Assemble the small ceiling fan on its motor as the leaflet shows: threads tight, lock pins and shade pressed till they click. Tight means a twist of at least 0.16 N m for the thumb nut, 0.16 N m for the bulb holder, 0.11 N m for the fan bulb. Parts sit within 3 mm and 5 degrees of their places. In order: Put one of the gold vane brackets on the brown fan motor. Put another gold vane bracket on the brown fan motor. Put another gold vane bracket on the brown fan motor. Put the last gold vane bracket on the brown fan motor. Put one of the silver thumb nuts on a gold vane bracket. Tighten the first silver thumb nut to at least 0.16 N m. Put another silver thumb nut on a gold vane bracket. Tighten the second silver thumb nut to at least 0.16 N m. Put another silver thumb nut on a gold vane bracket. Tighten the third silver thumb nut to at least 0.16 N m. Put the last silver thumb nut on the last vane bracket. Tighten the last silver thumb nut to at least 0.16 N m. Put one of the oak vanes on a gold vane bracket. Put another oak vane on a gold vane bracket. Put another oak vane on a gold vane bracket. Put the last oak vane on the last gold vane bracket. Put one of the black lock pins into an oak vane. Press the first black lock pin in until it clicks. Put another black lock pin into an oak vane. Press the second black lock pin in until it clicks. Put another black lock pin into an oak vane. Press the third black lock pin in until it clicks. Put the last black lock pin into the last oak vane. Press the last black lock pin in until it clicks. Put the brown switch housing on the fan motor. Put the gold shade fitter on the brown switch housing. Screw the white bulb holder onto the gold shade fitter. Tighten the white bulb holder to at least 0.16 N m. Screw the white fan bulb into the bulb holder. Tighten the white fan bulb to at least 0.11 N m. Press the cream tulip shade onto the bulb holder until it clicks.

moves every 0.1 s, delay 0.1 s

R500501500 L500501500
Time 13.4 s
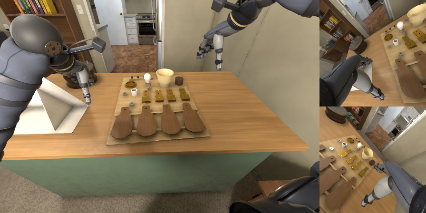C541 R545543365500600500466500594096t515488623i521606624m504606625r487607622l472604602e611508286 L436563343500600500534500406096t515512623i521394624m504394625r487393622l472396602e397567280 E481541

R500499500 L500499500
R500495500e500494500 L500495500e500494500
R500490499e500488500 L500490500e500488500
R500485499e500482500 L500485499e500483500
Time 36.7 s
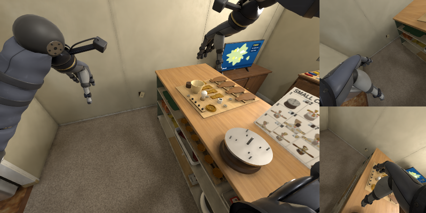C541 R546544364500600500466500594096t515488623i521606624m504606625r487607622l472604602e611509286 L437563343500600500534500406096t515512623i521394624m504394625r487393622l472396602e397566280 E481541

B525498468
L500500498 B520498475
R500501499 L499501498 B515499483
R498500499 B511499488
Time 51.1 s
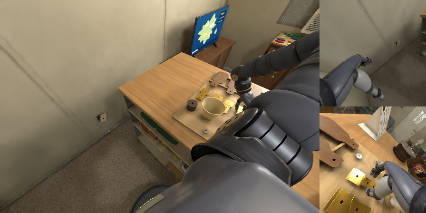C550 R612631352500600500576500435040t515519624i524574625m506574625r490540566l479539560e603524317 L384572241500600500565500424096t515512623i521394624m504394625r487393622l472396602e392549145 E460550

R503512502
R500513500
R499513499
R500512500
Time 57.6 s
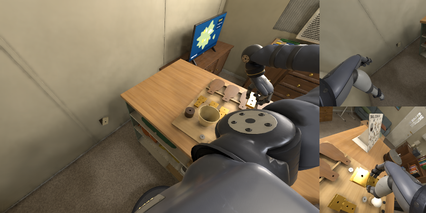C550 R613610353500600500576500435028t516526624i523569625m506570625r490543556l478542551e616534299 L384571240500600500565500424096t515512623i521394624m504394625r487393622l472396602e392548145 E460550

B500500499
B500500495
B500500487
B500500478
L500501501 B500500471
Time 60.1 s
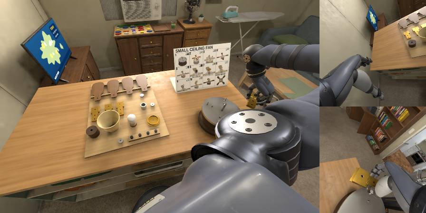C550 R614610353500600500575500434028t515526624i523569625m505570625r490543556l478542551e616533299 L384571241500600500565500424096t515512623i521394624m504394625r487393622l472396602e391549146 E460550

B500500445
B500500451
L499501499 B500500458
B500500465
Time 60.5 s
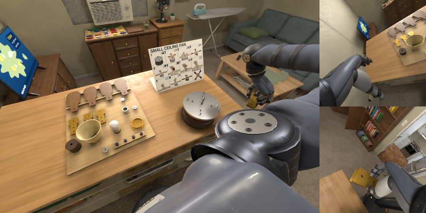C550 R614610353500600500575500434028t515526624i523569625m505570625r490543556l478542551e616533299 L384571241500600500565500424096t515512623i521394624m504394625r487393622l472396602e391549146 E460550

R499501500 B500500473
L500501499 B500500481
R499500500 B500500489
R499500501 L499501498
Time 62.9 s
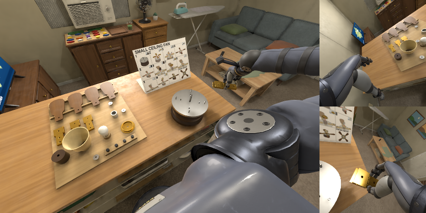C550 R587609378501600499529501596028t513526624i524568624m505570625r490543556l478542551e616527291 L384571241500600500565500424096t515512623i521394624m504394625r487393622l472396602e391548145 E460550

R472503482501463501500e497487491
R470503480500465501500e494484497
R468504481500467501500e495488501 L500501499
R466505480500468501500e503506498
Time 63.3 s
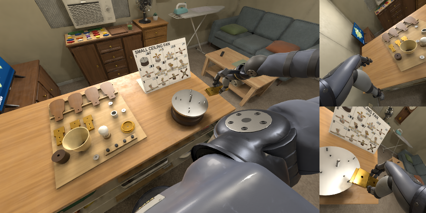C550 R575610371501600500474500597028t513526624i524568624m505570625r490543556l478542551e615521288 L384571241500600500565500424096t515512623i521394624m504394625r487393622l472396602e391548145 E460550

R463505476499466501500e510522495
R460506472499464501500t504535487e511530497 L500501500
R458506470500462501500
R457507469500462500500
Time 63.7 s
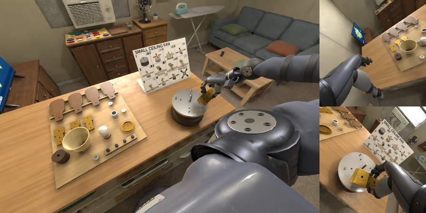C550 R560612361500600500430500572028t514526624i524568624m505570625r490543556l478542551e618528287 L384571241500600500565500424096t515512623i521394624m504394625r487393622l472396602e392548145 E460550

R457510468499463500500
R466515474499471500500
R482519485499484501500
R494519493499493501500 L501501500
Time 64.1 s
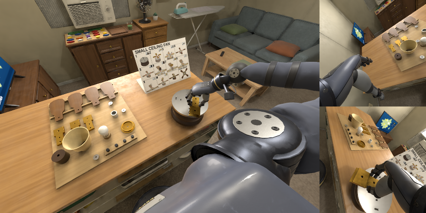C550 R543616348501600501404500528028t514526624i524568624m505569625r490543556l478542551e619537293 L384571241500600500565500424096t515512623i521394624m504394625r487393622l472396602e392548145 E460550

R499513498
R500507500500499500500
hold
R499501499
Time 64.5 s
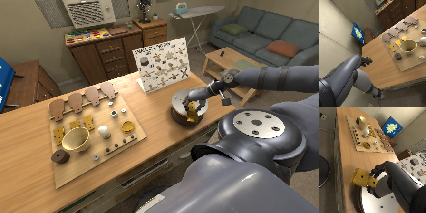C550 R541622346500600500402500521028t514526624i524568624m505569625r490543556l478542551e618539297 L384571241500600500565500424096t515512623i521394624m504394625r487393622l472396602e391548145 E460550

hold
hold
hold
R497502503500505501500
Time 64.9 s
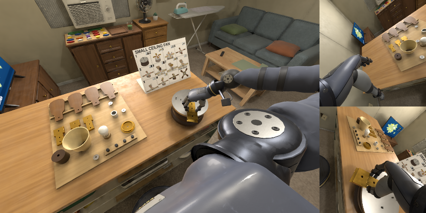C550 R541622346500600500402500521028t514526624i524568624m505569625r490543556l478542551e618539297 L384571241500600500565500424096t515512623i521394624m504394625r487393622l472396602e392548145 E460550

R493503505499509501500
R494502504
R497501502500502500500
R500500500
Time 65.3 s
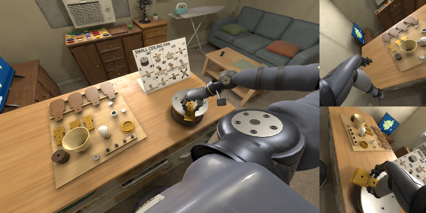C550 R539622348499600499404499529028t514526624i524568624m505569625r490543556l478542551e617538299 L384571241500600500565500424096t515512623i521394624m504394625r487393622l472396602e392548145 E460550

hold
hold
hold
R500501500
hold
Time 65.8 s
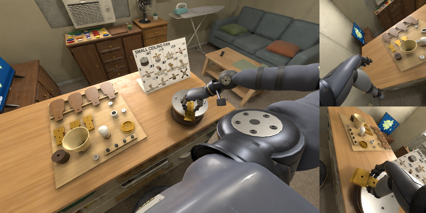C550 R539622348499600499404499529028t514526624i524568624m505569625r490543556l478542551e617538299 L384571241500600500565500424096t515512623i521394624m504394625r487393622l472396602e391548145 E460550

hold
hold
R500504500501501500500
R500509501501501501500
R500513501
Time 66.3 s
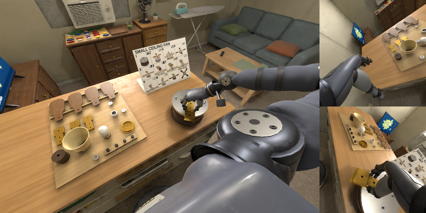C550 R539623348499600500405499530028t514526624i524568624m505569625r490543556l478542551e617538299 L384571241500600500565500424096t515512623i521394624m504394625r487393622l472396602e391548145 E460550

R500514501
R500516500t504535486i498487496
R500515500
R501509500
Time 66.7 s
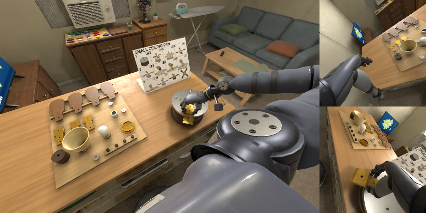C550 R539629348498600500405498530028t515526624i523568624m505569625r490543556l478542551e616539302 L384571241500600500565500424096t515512623i521394624m504394625r487393622l472396602e392548145 E460550

R501504500
Rt504536485i499485496m501481493
hold
hold
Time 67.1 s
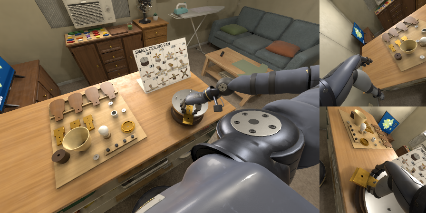C550 R539630348498600500405498530028t515526624i522569625m506569625r490543556l478542551e616540303 L384571241500600500565500424096t515512623i521394624m504394625r487393622l472396602e392548145 E460550

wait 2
Rt501519494i500492498m499489496
R500504500500500500500t500501500i500500501m500499500
Rt500499500i500502500m500501500 L500501500
Rt500497500i500503500m500503500
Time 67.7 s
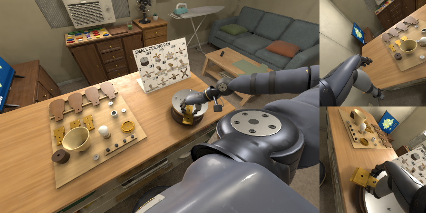C550 R539630348498600500405498530030t516525624i523570625m506571626r490543556l478542551e616540303 L384571241500600500565500424096t515512623i521394624m504394625r487393622l472396602e392548145 E460550

Rt500496500i500504500m500503500
Rt500490500i500508500m500507500r500499502l500499501
Rt499489500i501509500m500507500r500499504l501497503
Ri501507500m500507500l501498505 L500501501
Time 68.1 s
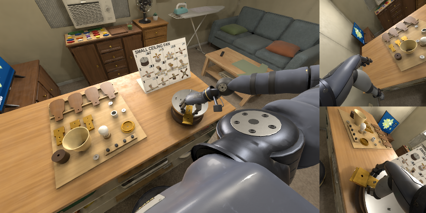C550 R539630348498600500405498530039t516522624i523576625m506575625r490542557l478541551e616540303 L384571241500600500565500424096t515512623i521394624m504394625r487393622l472396602e392548145 E460550

Rt499492501i501500500r500499506
Rt499496501i500497500m501500500r500499507l500500506
Rt500504501i500498500m500498500r500499505
Rt500511499i500496500m500494499r500499500l500500501
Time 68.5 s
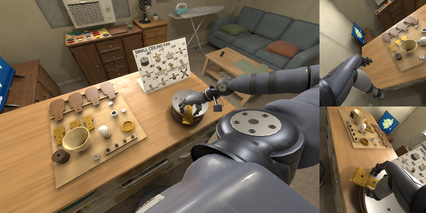C550 R539630348499600500405499530047t515517624i524578625m507579625r490541565l478539558e616540303 L384571241500600500565500424096t515512623i521394624m504394625r487393622l472396602e392548145 E460550

R502497499t501518497i499493499m499491498r500500497l501501497
R501485500t500498500i500499500m500499500r500500501l501500501
R499474501r500500502l500500502
R498470499l500500502
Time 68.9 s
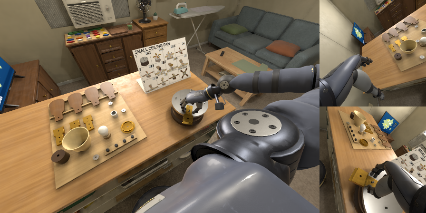C550 R539626348499600500405499530035t515524624i523574625m506574624r490540565l479539558e616539300 L384571241500600500565500424096t515512623i521394624m504394625r487393622l472396602e391548145 E460550

R499476499
Rt500499500
hold
R500502501
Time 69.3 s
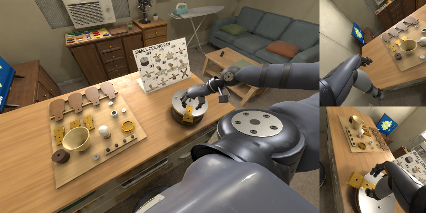C550 R539617348498600500405498530044t515517624i524576625m506576625r490540566l479539559e618537296 L384571241500600500565500424096t515512623i521394624m504394625r487393622l472396602e392548146 E460550

R501501500
hold
L500501499
hold
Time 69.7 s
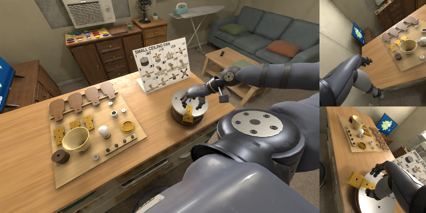C550 R539617348498600500405498530044t515517624i524576625m506576625r490540566l479539559e618537296 L384571241500600500565500424096t515512623i521394624m504394625r487393622l472396602e392548145 E460550

R499502501 L500501500
B500500505
R500501500 B500500515
B500500528
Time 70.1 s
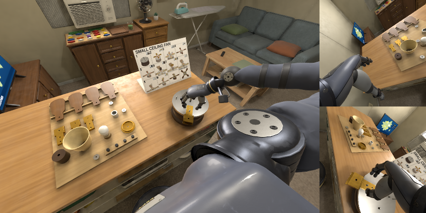C550 R539618348498600500405498530044t515517624i524576625m506576625r490540566l479539559e618537295 L384571240500600500565500424096t515512623i521394624m504394625r487393622l472396602e391548145 E460550

R499500499 B500500540
R498501500 L499501498 B500500549
B500500557
B500500565
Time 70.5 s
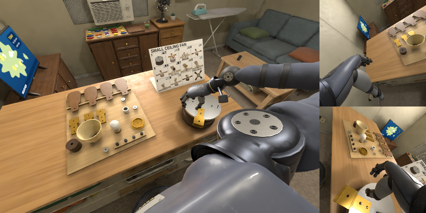C550 R539618348498600500405498530044t515517624i524576625m506576625r490540566l479539559e619537294 L384571240500600500565500424096t515512623i521394624m504394625r487393622l472396602e390548147 E460550

R500501500 B500500571
L500501499 B500500575
B500500578
B500500579
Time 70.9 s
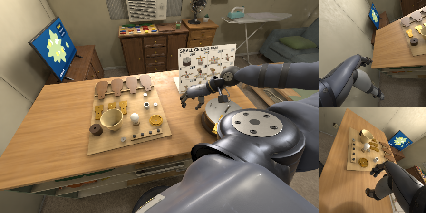C550 R539618348498600500405498530044t515517624i524576625m506576625r490540566l479539559e620537293 L384571240500600500565500424096t515512623i521394624m504394625r487393622l472396602e390548148 E460550

B500500578
B500500575
B500500571
B500500565
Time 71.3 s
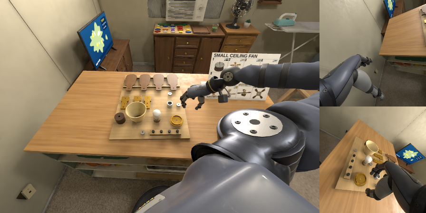C550 R539618348498600500405499530044t515517624i524576625m506576625r490540566l479539559e620537294 L384571240500600500565500424096t515512623i521394624m504394625r487393622l472396602e390548148 E460550

B500500558
B500500549
B500500540
R501501500 L501501501 B500500529
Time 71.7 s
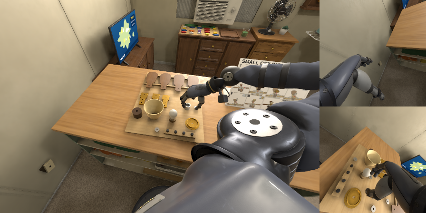C550 R539618348499600500405499530044t515517624i524576625m506576625r490540566l479539559e619537295 L384571240500600500565500424096t515512623i521394624m504394625r487393622l472396602e391548146 E460550

B500500518
R502501500 L500501502
L500501501
hold
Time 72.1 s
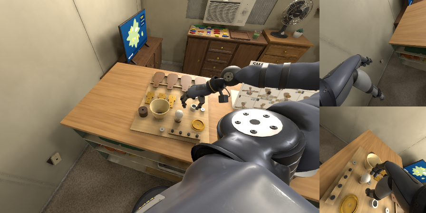C550 R539617348499600500405499530044t515517624i524576625m506576625r490540566l479539559e618537296 L384571241500600500565500424096t515512623i521394624m504394625r487393622l472396602e392548145 E460550

hold
hold
R498500502t500499500i500501500m500501500
R491497511t500497500i500503500m500503500
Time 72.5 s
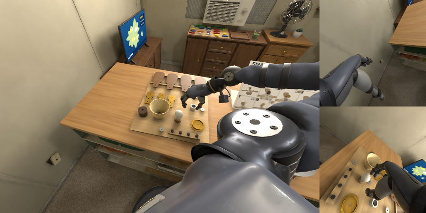C550 R539617348498600500405498530044t515517624i524576625m506576625r490540566l479539559e618537296 L384571240500600500565500424096t515512623i521394624m504394625r487393622l472396602e392548145 E460550

R483495522500499500500
R472500534500498500500
R463507541500498499500m500501500
R456513540500498499500
